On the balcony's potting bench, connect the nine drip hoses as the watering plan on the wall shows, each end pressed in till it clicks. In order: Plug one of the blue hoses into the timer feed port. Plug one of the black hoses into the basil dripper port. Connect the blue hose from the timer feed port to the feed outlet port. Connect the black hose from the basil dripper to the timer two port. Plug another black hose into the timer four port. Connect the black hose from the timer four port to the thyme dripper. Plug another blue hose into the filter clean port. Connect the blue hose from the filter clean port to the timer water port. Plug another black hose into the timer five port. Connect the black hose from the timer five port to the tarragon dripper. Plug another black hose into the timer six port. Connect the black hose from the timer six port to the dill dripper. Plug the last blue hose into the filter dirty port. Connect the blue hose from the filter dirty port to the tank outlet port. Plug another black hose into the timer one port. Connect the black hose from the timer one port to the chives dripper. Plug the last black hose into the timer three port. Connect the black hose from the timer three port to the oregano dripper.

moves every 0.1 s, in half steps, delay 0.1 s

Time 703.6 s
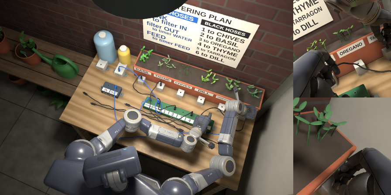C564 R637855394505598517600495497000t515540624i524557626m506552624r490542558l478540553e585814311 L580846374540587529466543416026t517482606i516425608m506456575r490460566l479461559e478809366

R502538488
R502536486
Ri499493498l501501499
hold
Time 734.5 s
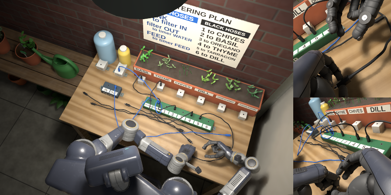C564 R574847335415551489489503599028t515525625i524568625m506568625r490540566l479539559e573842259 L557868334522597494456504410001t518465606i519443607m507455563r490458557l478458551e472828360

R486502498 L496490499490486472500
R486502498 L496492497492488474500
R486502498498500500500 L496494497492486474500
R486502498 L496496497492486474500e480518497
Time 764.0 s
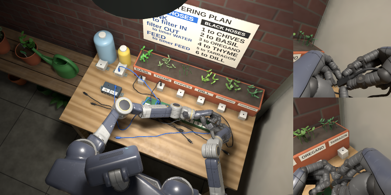C564 R588829364485577562598500522001t513537625i524558626m506549625r490541562l478539556e584831260 L589835366565532431424532443004t517467606i518439608m506457574r490460566l479461560e465801379

Lt500499500i501505500
Lt500501500i500501499
Lt500499499i500503498m500500498r500500498l500500499
Lt501498498i501503497m500500497r500500497l501500497
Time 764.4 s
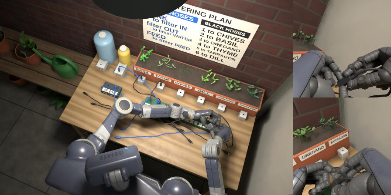C564 R587829364485577562597500522001t513537625i524558626m506549625r490541562l478539556e584831260 L589835366565532431424532443002t517467607i518442609m506457574r490460566l479461560e465801379

Lt501496498i501505498m500500497
Lm500500497r500500497l501499497
Lt500497499m500500497r500500497
Lm500500497l500500498
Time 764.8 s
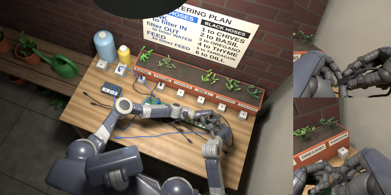C564 R587829364485577562597500522001t513537625i524558626m506549624r490541562l478539556e584831260 L589835366565532431424532443001t518466606i519443608m506457571r490460563l479461557e465801379

Lm500500497r500500497l500500498
Lt500498500i500503499m500500497r500499498l500500498
Lt500499500i500502499m500499498l500499499
Lm500499500r500498500
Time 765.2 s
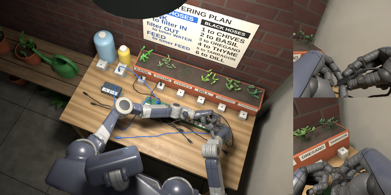C564 R587829364485577562598500522001t513537625i524558626m506549624r490541562l478539556e584831260 L589835366565532431424532443001t518466606i518443608m506457567r490460559l479460554e465801379

Lm500500501
Ll500500501
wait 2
Rt502504498m500501500
Rt502500499i499500499m501506501r500500502l501500501
Rt502495500i500504499m501512501r500499503l501499502
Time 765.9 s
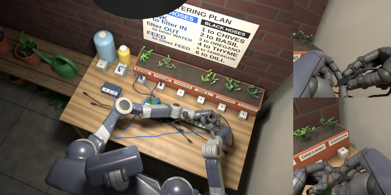C564 R587829364485577562598500522001t513537625i524558626m506549624r490541562l478539556e584831260 L589835366565532431424532443002t518466606i518442608m507456567r490458560l478459555e465801379

Rt502493500i500506499m500514501r500499503l501499503
Rt501493500i500506499m500512500r500500502l500500502
Rt500496500i500503500m500505500
Rt500499500m500501500r500500501
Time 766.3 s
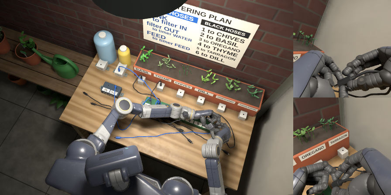C564 R588829364485577563598500522018t515531624i524563625m506563625r490540565l479539559e584831260 L589835366565532431424532444002t518466606i518442608m507456567r490458560l478459555e465801379

hold
hold
hold
hold
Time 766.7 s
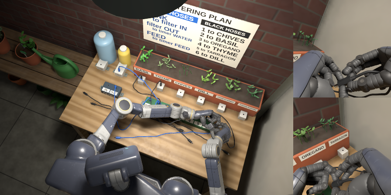C564 R588829364485577562598500522020t515530624i524564625m506564625r490540566l479539559e584831260 L589835366565532431424532443002t518466606i518442608m507456567r490458560l478459555e465801379

R496496497
R497492495
R499492496
R498494498
R498496498
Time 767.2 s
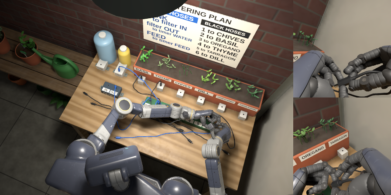C564 R588828364485577563598500522020t515530624i524564625m506564625r490540566l479539559e584830260 L589835366565532431424532443002t518466606i518442608m507456567r490458560l478459555e465801379

hold
hold
hold
R499500496
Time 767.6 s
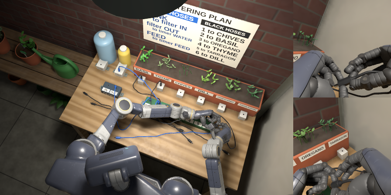C564 R588828364485577562598500522020t515530624i524564625m506564625r490540566l479539559e584830260 L589835366565532431424532443002t518466606i518442608m507456567r490458560l478459555e465801379

R499502494
hold
hold
hold
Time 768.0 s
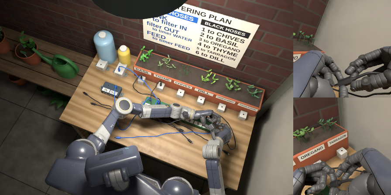C564 R588829363485577563598500522020t515530624i524564625m506564625r490540566l479539559e584831259 L589835366565532431424532443002t518466606i518442608m507456567r490458560l478459555e465801379

R498498498
R499500496
R499500496
hold
hold
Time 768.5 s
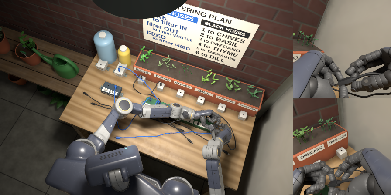C564 R588829363485577563598500522020t515530624i524564625m506564625r490540566l479539559e583831258 L589835366565532431424532443002t518466606i518442608m507456567r490458560l478459555e465801379

Rt500504500i500496500m500496500
Rt500505500i500495500
Rt500505500i500495500m500495500
Rt500505500i500495500m500495500
Rt500504500i500495500m500495500
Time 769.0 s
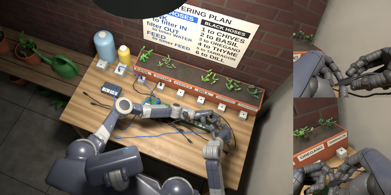C564 R588829363485577562598500522011t515534624i524559625m506560625r490540566l479539559e583831258 L589835366565532431424532443002t518466606i518442608m507456567r490458560l478459555e465801379

Rt500501500i500494500m500495500 Lt500498499i501504499r500501501
Rt500499500i499500500m500495500
Rm500495500
Rt500503499i499499499m500499500
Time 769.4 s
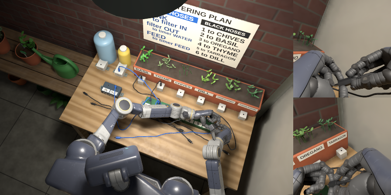C564 R588829362485577563598500522006t515534625i524556626m506554625r490540566l479539559e583831258 L589835366565532431424532443002t517466606i519443608m507456567r490459560l478459555e465801379

Rt500507498i499494499m500499499r500500499
Ri500494499r500500497l500500498
hold
Rr500500497l501500497
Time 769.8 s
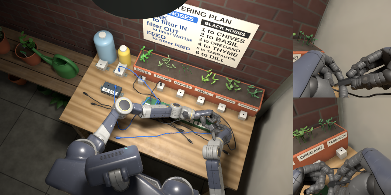C564 R588829362485577562598500522004t514536624i524555626m506553625r490540565l479539559e583831258 L589835366565532431424532443002t517466606i519443609m507456567r490459560l478459555e465801379

Rt501505499r500500497l501501498
Rr500501498
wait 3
Rt501506498i499495498m500499499r500501498l500500499
hold
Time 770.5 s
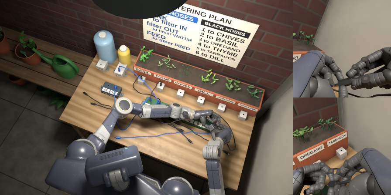C564 R588829362485577562598500522003t514536624i524555626m506552625r490541562l479540556e583831258 L589835366565532431424532443002t517466606i519443609m507456567r490459560l478459555e465801379

Rl500500499
Rm500499500
hold
Lt500499500i500501499
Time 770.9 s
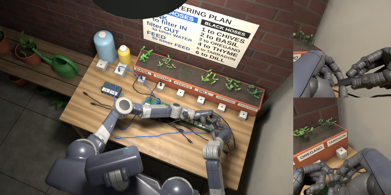C564 R588829362485577562598500522002t514537624i525555626m506552624r490541560l479540554e583831258 L589835366565532431424532443002t517466606i519443609m507456567r490459560l478459555e465801379

Lt500500501i500501500
Lt500502500i500499500
Lt500503500i500497500
Lt500504500i500496500
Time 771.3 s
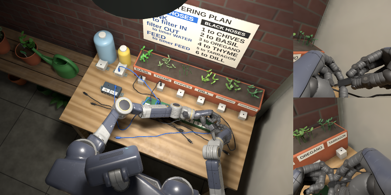C564 R588829362485577562598500522001t514537624i525555626m506551624r490541560l479540554e583831258 L589835366565532431424532443004t517468607i519442609m507456567r490459560l478459555e465801379

Lt500508501i499490499m500500502r500500501l500500501
Lt499513500i498484499m500500504r500500502l500500502
Rt501503500 Lt499510500i498487499m500500505r500501504
Lm500500504l500500502
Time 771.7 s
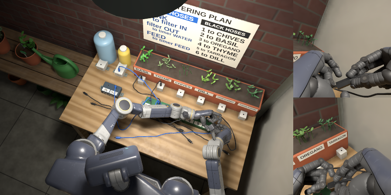C564 R588829363485577562597500522000t514539623i524553625m506551624r490542560l479540554e583831258 L589835366565532431424532443021t517479607i517429608m507456570r490459562l478460556e465801379

Lm500500503
Lr500500502l501501503
hold
L491498505
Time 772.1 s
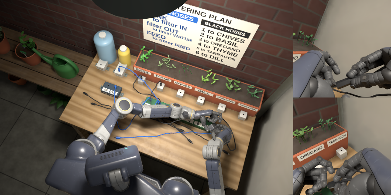C564 R588829362485577562598500522000t514539624i524552625m506552625r490542560l479540554e583831258 L589835366565532431424532443026t516482607i517425608m506456574r490460565l479460559e465801379

R498496500 L481496519
R498494500 L471498528504498503500
R500494502498502498500 L465500529508496503500
R515498510496504499500 L469504518513494506500
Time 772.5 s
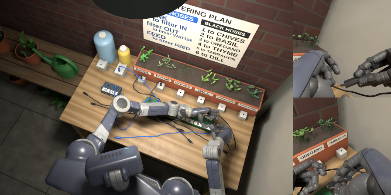C564 R588828363486577562598500522000t514539624i524552625m506552625r490542560l479540554e583831259 L585835371565534432424532443026t516482607i517425608m506456574r490460566l479461560e462800381

R535502524490506500500 L478508499517492509500
R555504537484510500500e537460550 L486512486519492509500
R572506547480514499500e543446565 L489514482519492509500
R581506553480516499500e537446572 L489512482519492509500
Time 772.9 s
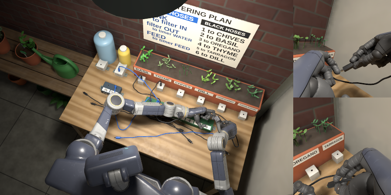C564 R598830369489582556599502516000t514539624i524552625m506552625r490542560l479540554e589825266 L581838371566547441425534443026t516482607i517425608m506456574r490460566l479461560e455799384

R581506555478516501500e529448577 L489512482521490509500
R581504555478516501500e520448582 L487512482521490509500
R581506553478516499500e511450585 L487512482519492509500
R581514553478516499500e503452585 L489512480519492509500
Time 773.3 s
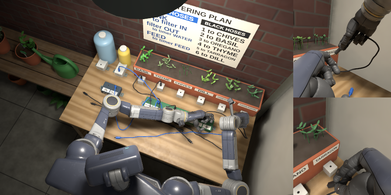C564 R617832381494591542600504503000t514539624i524552625m506552625r490542560l479540554e595813283 L579842368566560454427537443026t516482607i517425608m506456574r490460566l479461560e451805384

R579526553480516499500e494456590 L489512480519492509500
R570540545482514497500 L489512482519492509500
R555556535486512498500 L488510484519492507500
R537562522490508498500 L490508484515492506500
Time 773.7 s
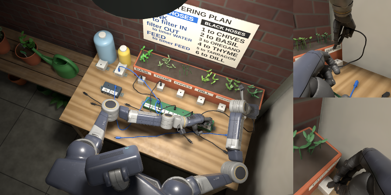C564 R634839392498596528600504492000t514539624i524552625m506552625r490542560l479540554e594804301 L577845365564570468428540444026t516482607i517425608m506456574r490460566l479461560e448814382

R517558509494504497500 L494506487511494506500
R504542501t501503499 L495504491508498503500
R498518498i499498500
hold
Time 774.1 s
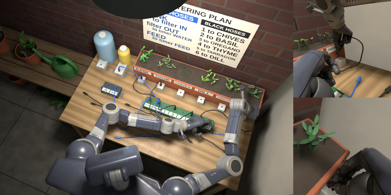C564 R638850394500597524599503489000t514539624i524552625m506552625r490542560l479540554e590806308 L576847363562574476428542445026t516482607i517425608m506456574r490460566l479461560e449819379

hold
Ri499497499m500499500r500500501
hold
hold
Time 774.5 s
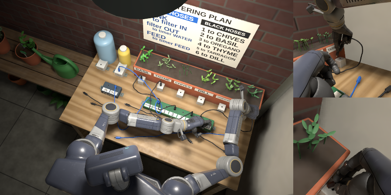C564 R638850394500597524599503489000t515539624i524552626m506551625r490541560l479540554e590807308 L576847363562574476428542445026t516482607i517425608m506456574r490460566l479461560e449819379

hold
R500502490
R501506480
R503506478
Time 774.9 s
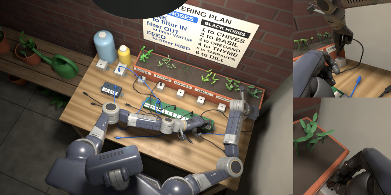C564 R638851392500597524599503489000t515539624i524552626m506551625r490541561l479540554e591808306 L576847363562574475428542445026t516482607i517425608m506456574r490460566l479461560e449819379

R501504480
R500502488
hold
hold
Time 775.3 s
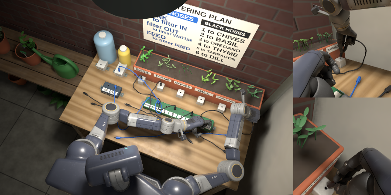C564 R639852390500597524599503489000t515539624i524552626m506551625r490541561l479540554e591809304 L576847363562574475428542445026t516482607i517425608m506456574r490460566l479461560e449819379

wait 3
R496496497
hold
hold
R498498498
hold
hold
